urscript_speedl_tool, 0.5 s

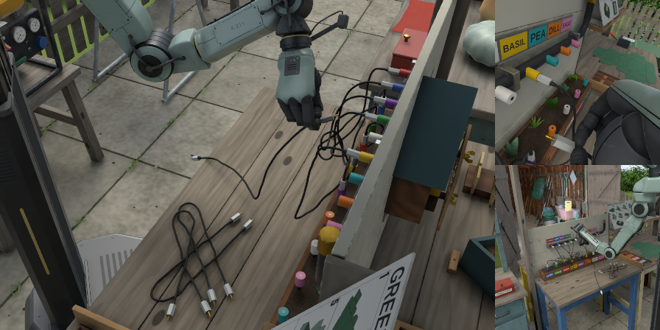R 150 707 899, 35 93 -9, -33 3 -94, 0, tips 20 45 129, 25 62 132, 8 54 76, -14 52 68. Base. Camera 980, 0 68 74, 100 0 0

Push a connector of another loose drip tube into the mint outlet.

speedl(in_tool([0.079, 0.038, 0.021, -0.09, -0.23, 0.31]), a=5)
rq_move(255)
set_thumb([0.001, 0.004, -0.003])
set_index([0.001, -0.005, -0.005])
set_middle([0.000, 0.000, 0.004])
set_ring([0.000, -0.001, 0.003])
set_base([0.000, 0.000, 0.000])
